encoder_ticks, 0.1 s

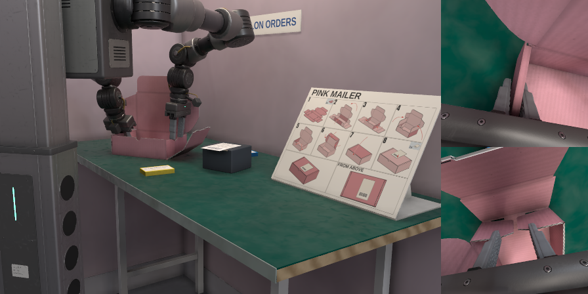R joints 86 28 -110 105 -64 -8 85, 482 -179 78, 2 9 -100, -98 18 0, 48. L joints 80 6 -119 95 -54 -41 -16, 542 44 30, 49 -8 -87, -17 -99 -1, 14. Torso joints 755. Base. Camera -1062 -716 338, 96 23 -18, 24 -97 0
3025,2370,800,3237,1315,1952,3010,48,2960,2119,699,3124,1437,1579,1871,14,755,0,0,2048

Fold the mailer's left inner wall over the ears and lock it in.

3019,2367,797,3227,1319,1952,3004,49,2959,2120,696,3127,1445,1565,1868,14,755,0,0,2048
